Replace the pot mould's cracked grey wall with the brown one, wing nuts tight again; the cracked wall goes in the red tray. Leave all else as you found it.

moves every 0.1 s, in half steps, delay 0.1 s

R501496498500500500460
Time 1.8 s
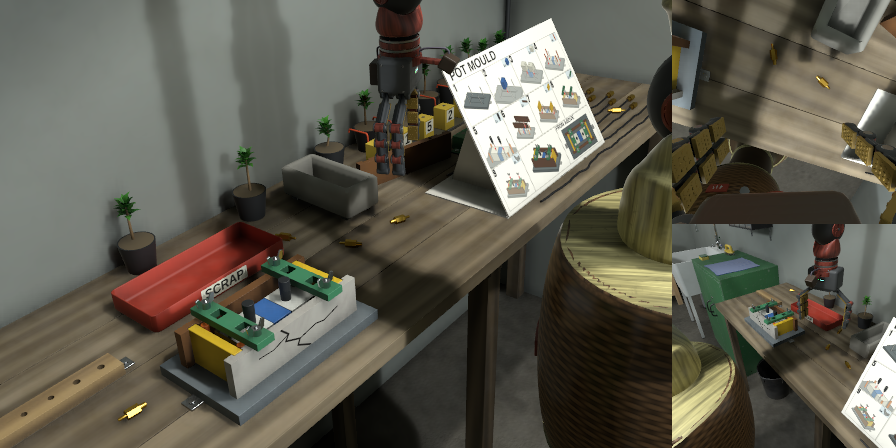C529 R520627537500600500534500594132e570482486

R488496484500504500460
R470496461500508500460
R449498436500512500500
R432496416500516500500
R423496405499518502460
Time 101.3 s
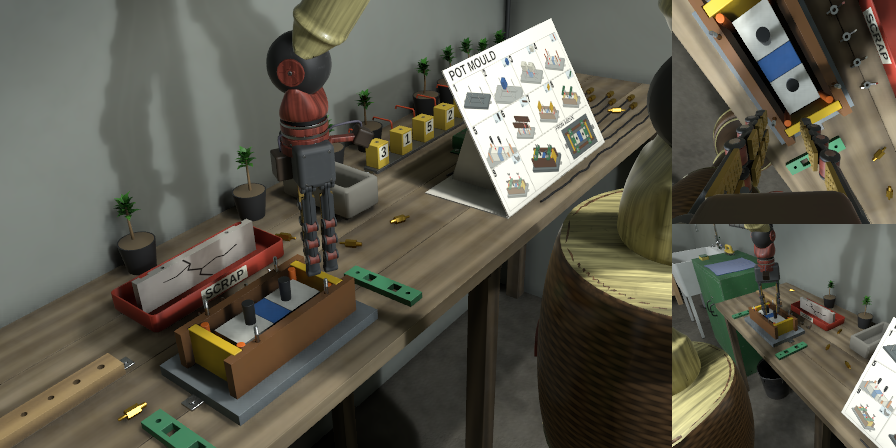C529 R487637488500600500491500600050e552488467

R557498600500594500500
R556498601500594500500
R555506597501590498500
R543530576503572499500
R530558551503548499500
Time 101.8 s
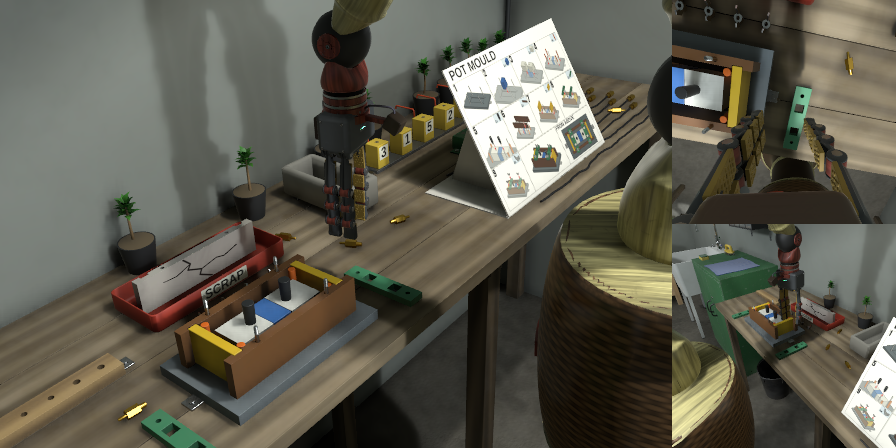C529 R499639509499600499557501582050e557488478

R515566526503524499500
R506556508
R503530499
R503510497500500500500
hold
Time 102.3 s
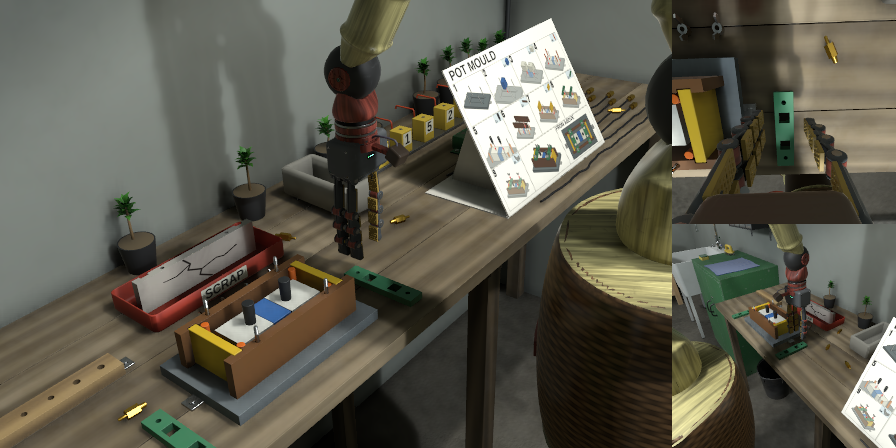C529 R501650512500600500566500575050e551494483

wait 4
R500498500
hold
hold
hold
R504520499500500500496
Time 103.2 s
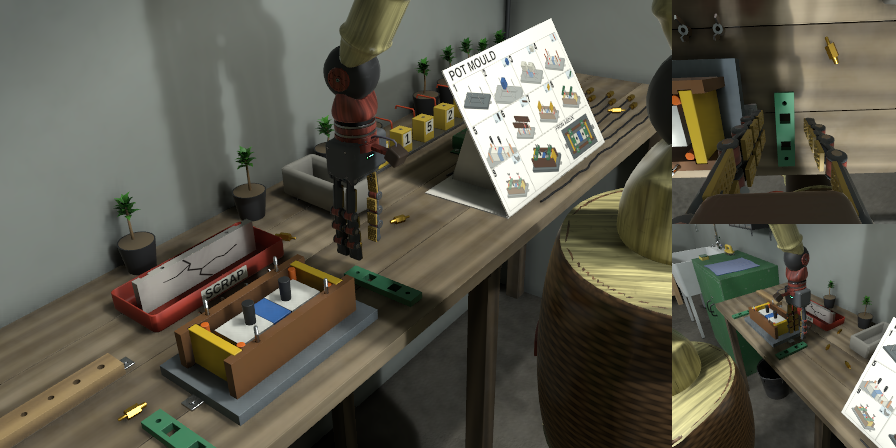C529 R500650512500600500566500575050e551494483

R504544499
R505562497
R503560499
R504548499
R504532501
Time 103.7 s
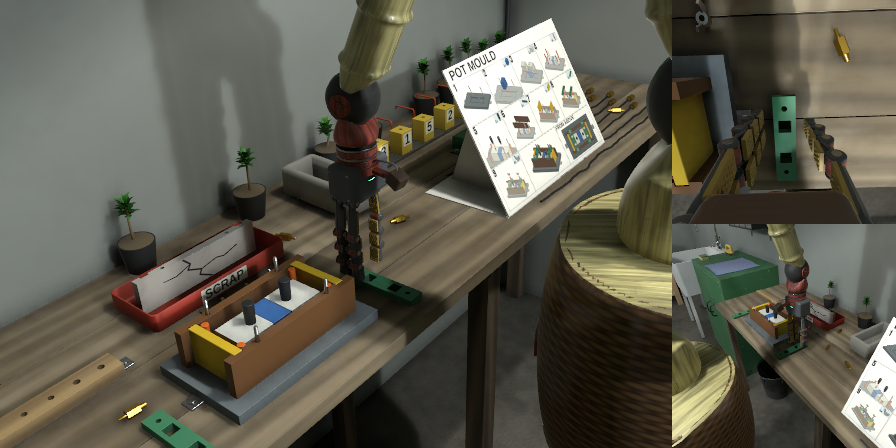C529 R501664512500600499566500575046e543502488

R504516499
hold
hold
R500496500502500501460
R500498500502500501460
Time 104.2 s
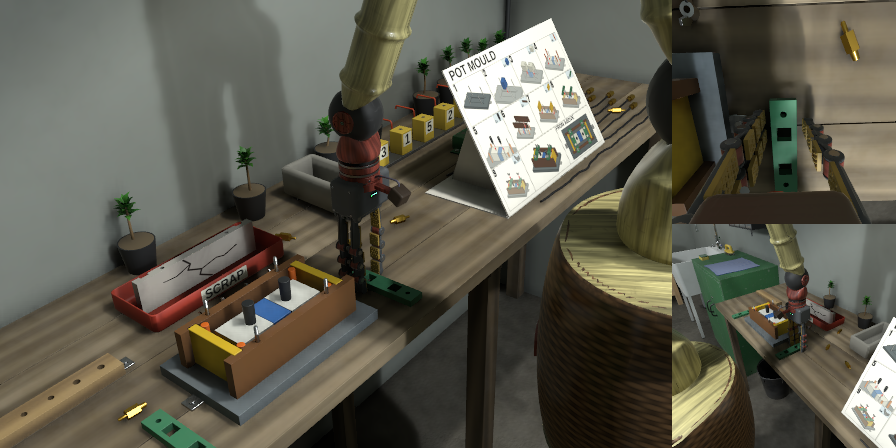C529 R501667512500600500566500575046e542504488

R502498501500500500460
hold
R502496501
R503496499500500500460
R501496498500500500464
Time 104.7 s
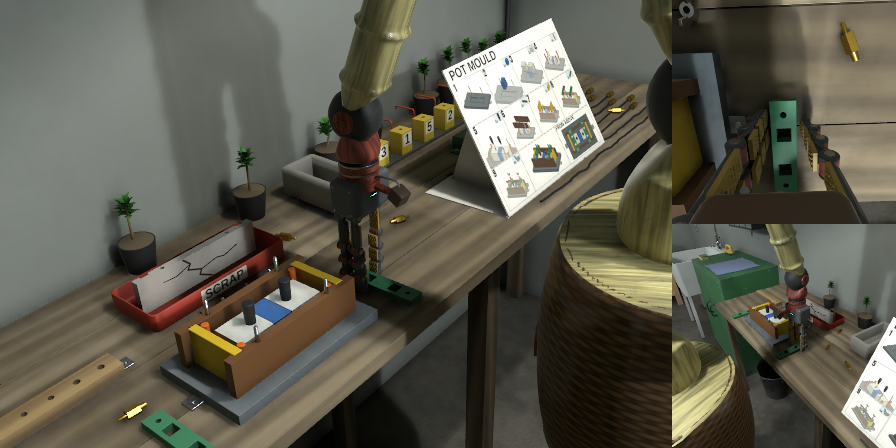C529 R501667512500600500566500575031e542504488

hold
hold
hold
hold
hold
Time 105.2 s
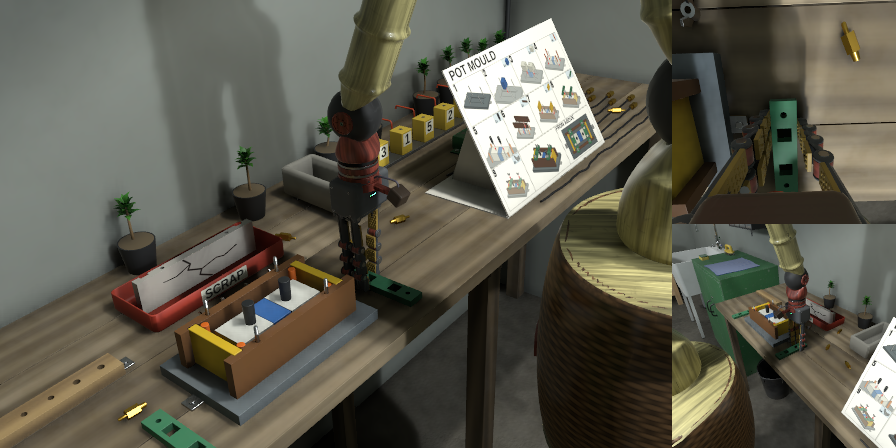C529 R501667512500600500566500575031e542504488

hold
hold
R504496501
hold
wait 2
R503470499
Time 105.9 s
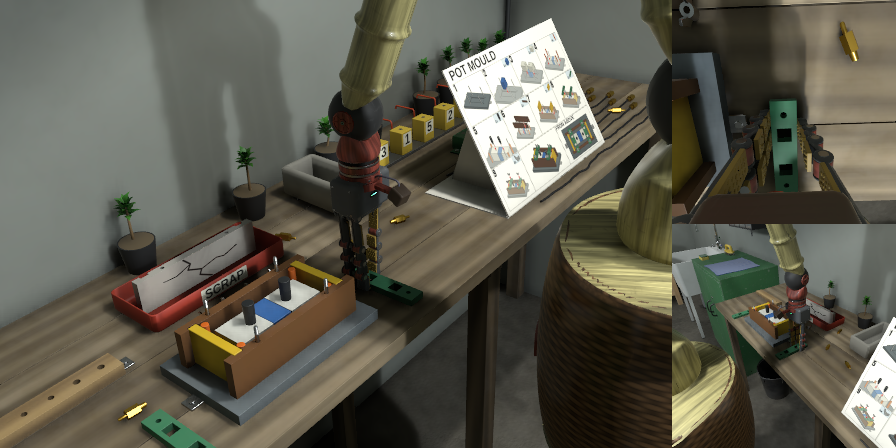C529 R501666512500600500566500575031e542504488

R503438499
R501406498
R503394499
R499386497
R491392495
